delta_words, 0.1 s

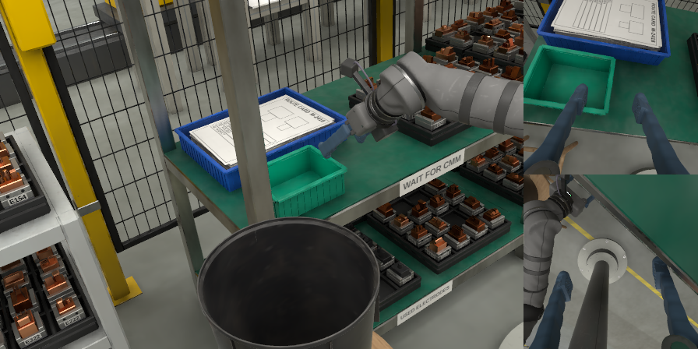R 309 182 932, 0 100 0, 14 0 99, 124. L 96 536 926, -37 71 60, 85 1 52, 71. Camera 1207, -7 54 84, 99 13 0

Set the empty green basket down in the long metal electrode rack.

R tipaway 0 L right 12 up 18 near 15 tipaway 0
